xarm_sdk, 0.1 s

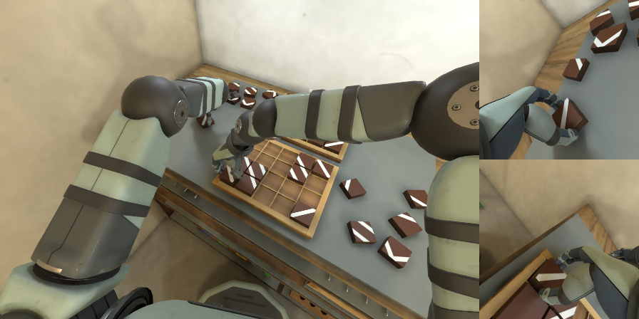R 439 96 54, -6 -20 -98, 33 92 -21, 47, tips 14 9 104, 20 68 105, 5 68 105, -8 36 47. L 677 241 33, 1 0 -100, -68 -73 0, 45, tips 12 -9 104, 20 -67 105, 6 -67 105, -9 -34 50. Base. Camera 129 13 522, 61 11 -79, 17 -99 0
right.set_servo_cartesian([439.1, 95.9, 54.3, -168.1, 0.8, 160.3])
right.set_gripper_position(492)
right.move_thumb(13.8, 8.9, 104.3)
right.move_index(19.9, 68.4, 105.4)
right.move_middle(5.0, 67.8, 105.1)
right.move_ring(-8.3, 36.0, 46.6)
left.set_servo_cartesian([677.4, 241.3, 33.1, -179.9, -0.4, -43.1])
left.set_gripper_position(475)
left.move_thumb(12.3, -9.2, 104.5)
left.move_index(19.7, -66.7, 105.2)
left.move_middle(5.7, -67.0, 105.1)
left.move_ring(-8.7, -34.0, 49.6)
base.move(0.0, 0.0, 0.0)

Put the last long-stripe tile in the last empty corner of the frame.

right.set_servo_cartesian([439.8, 95.8, 54.1, -167.8, 0.4, 160.3])
right.set_gripper_position(500)
right.move_thumb(13.8, 9.0, 104.2)
right.move_index(19.7, 69.1, 105.4)
right.move_middle(5.0, 68.6, 105.0)
right.move_ring(-8.3, 35.6, 46.9)
left.set_servo_cartesian([677.5, 241.5, 39.5, -179.9, -0.4, -43.1])
left.set_gripper_position(318)
left.move_thumb(12.8, -25.5, 102.5)
left.move_index(18.8, -57.3, 104.2)
left.move_middle(5.5, -58.5, 103.2)
left.move_ring(-8.7, -34.4, 48.9)
base.move(0.2, 0.1, 0.0)
